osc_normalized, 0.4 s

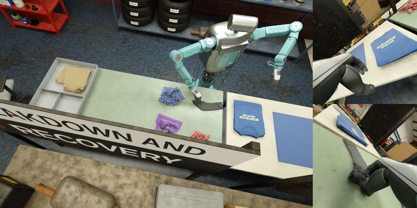R 348 -368 25, 20 7 -98, 92 33 21, 2, tips 17 41 122, 22 59 125, 4 57 124. L 462 279 223, 0 0 -100, -98 19 0, 44, tips 15 -18 124, 21 -76 125, 4 -76 126. Base. Camera 1024 -1097 1585, -42 19 -89, 32 95 5

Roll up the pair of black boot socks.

[0.021, 0.015, 0.109, -0.073, 0.193, 0.042, 1.00, 0.003, 0.007, -0.003, -0.004, -0.008, -0.004, 0.002, -0.007, 0.001, 0.000, 0.000, 0.000, 0.000, 0.000, 0.000, 0.09, 0.000, 0.000, 0.000, 0.000, 0.000, 0.000, 0.000, 0.000, 0.000, 0.000, 0.000, 0.000]
